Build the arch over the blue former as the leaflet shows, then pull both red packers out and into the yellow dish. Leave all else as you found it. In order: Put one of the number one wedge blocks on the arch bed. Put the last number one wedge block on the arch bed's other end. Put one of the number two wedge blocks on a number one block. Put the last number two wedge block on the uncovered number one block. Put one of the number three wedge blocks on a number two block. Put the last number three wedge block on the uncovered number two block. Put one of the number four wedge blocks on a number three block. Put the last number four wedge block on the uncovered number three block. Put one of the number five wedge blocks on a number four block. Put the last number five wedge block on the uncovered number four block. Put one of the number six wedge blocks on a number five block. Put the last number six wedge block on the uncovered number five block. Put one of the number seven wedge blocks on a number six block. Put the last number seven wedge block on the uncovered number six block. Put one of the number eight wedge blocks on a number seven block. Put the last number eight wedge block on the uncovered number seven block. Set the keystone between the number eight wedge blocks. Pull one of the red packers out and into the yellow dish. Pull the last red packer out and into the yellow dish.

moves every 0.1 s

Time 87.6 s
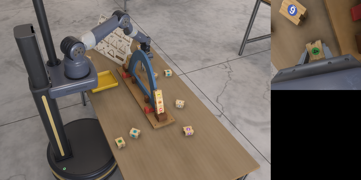C542 R524794639505598483405500470043e479675608

R499499499500500500490
R499497499500500500490
R499487499500502500490
R499473497500505499500
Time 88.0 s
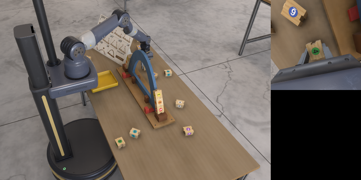C542 R524790639505598483404500472043e479674608

R496460494498514496500
R493452490497522493500
R491446488496529490500
R489443485496534488500
